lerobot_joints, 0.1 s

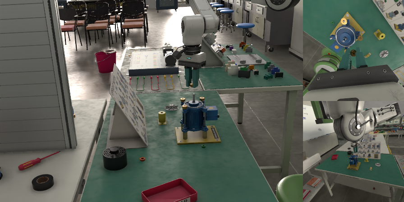R joints 40 100 -113 137 80 -68 -137, 700 103 944, 1 0 -100, 81 -59 1, 18. Torso joints 450. Base. Camera 866 1382 1369, 0 -93 -36, -100 2 -5
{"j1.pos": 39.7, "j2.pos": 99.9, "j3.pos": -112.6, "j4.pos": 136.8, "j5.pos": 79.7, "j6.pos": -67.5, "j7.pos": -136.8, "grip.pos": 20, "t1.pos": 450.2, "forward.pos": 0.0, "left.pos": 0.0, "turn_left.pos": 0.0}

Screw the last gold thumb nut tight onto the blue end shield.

{"j1.pos": 32.5, "j2.pos": 99.6, "j3.pos": -112.4, "j4.pos": 138.0, "j5.pos": 79.3, "j6.pos": -68.0, "j7.pos": -145.9, "grip.pos": 0, "t1.pos": 449.8, "forward.pos": 0.0, "left.pos": 0.0, "turn_left.pos": 0.0}
